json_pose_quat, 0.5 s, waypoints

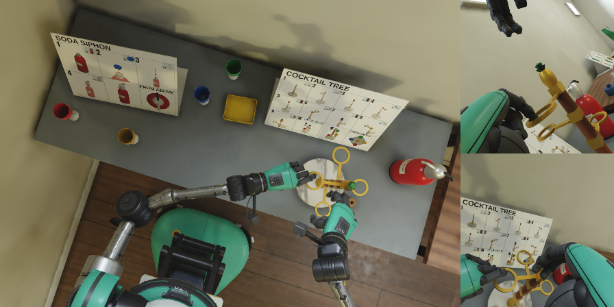R 460 -301 453, 8 16 -98, 91 -43 1, 58, tips 15 11 124, 24 83 125, 6 84 125, -10 40 66, -21 39 59. L 530 -260 292, 34 -62 -71, -35 62 -71, 40, tips 15 -9 124, 15 -84 125, 7 -44 74, -10 -40 66, -21 -39 59. Base. Camera 469 -32 1414, 6 1 -100, 29 -96 1
{"right": {"position": [0.460, -0.301, 0.453], "rotation": [0.045, -0.840, -0.534, -0.079], "gripper": 0.058, "thumb": [0.015, 0.011, 0.124], "index": [0.024, 0.083, 0.125], "middle": [0.006, 0.084, 0.125], "ring": [-0.010, 0.040, 0.066], "little": [-0.021, 0.039, 0.059]}, "left": {"position": [0.530, -0.260, 0.292], "rotation": [0.094, -0.235, 0.894, -0.370], "gripper": 0.040, "thumb": [0.015, -0.009, 0.124], "index": [0.015, -0.084, 0.125], "middle": [0.007, -0.044, 0.074], "ring": [-0.010, -0.040, 0.066], "little": [-0.021, -0.039, 0.059]}, "base": [0.000, 0.000, 0.000]}

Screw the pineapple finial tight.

{"right": {"rotation": [0.045, -0.842, -0.532, -0.078], "index": [0.024, 0.084, 0.125], "little": [-0.022, 0.039, 0.060]}, "left": {"position": [0.518, -0.249, 0.315], "rotation": [0.091, -0.237, 0.893, -0.371], "thumb": [0.015, -0.010, 0.124], "index": [0.014, -0.086, 0.125], "middle": [0.007, -0.043, 0.073]}}
